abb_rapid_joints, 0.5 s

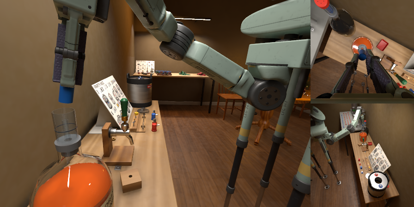R joints 23 116 -74 65 -79 104 33, 819 146 371, 20 5 -98, 25 -97 0, 20. Torso joints 611. Base. Camera 737 430 403, -24 -93 -29, -97 24 3
MoveAbsJ [22.8,115.5,-73.8,65.1,-79.0,104.3,32.9], vmax, fine, tool0;
g_MoveTo 19.9;
Set_torso [611.4];
Set_base [0.0,0.0,0.0];

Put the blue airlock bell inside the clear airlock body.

MoveAbsJ [21.9,115.3,-74.4,63.8,-79.5,104.0,32.2], vmax, fine, tool0;
g_MoveTo 11.9;
